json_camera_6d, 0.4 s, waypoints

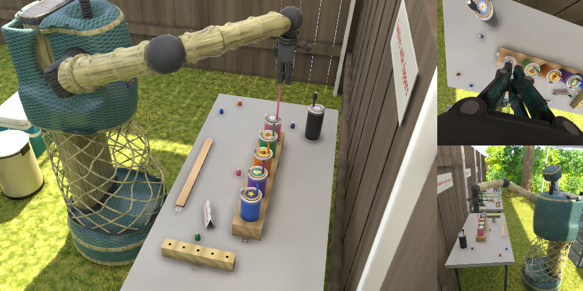R 248 -251 1582, 1 78 62, -28 60 -75, 6. Base. Camera 1147, -1 -78 -63
{"arm": {"position": [0.248, -0.251, 1.582], "rotation": [0.961, 0.163, -0.224, -0.277, 0.601, -0.750], "gripper": 0.006}, "base": [0.000, 0.000, 0.000]}

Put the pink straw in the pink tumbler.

{"arm": {"position": [0.248, -0.248, 1.585], "rotation": [0.961, 0.164, -0.222, -0.276, 0.601, -0.750], "gripper": 0.004}, "base": [0.000, 0.000, 0.000]}
